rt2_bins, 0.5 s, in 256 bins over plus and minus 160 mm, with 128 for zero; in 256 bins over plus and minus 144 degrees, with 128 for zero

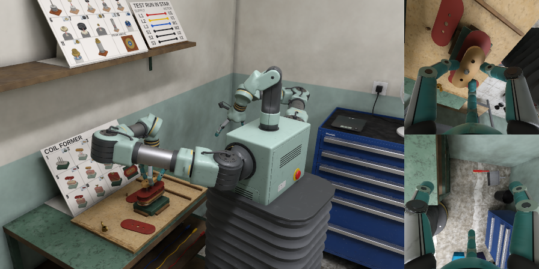R 430 -356 205, 39 -14 -91, -28 -96 2, 142, tips 0 -82 147, 71 41 147, -71 41 147. L 438 162 146, 2 0 -100, -38 -93 -1, 40, tips 0 26 145, 29 -17 146, -22 -11 145. Camera -520 998 878, 59 -71 -39, -76 -65 1

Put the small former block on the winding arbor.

0 128 128 128 128 128 128 0 128 128 128 128 128 128 128 128 128 128 128 108 128 128 128 209 128 128 128 130 128 128 128 127 128
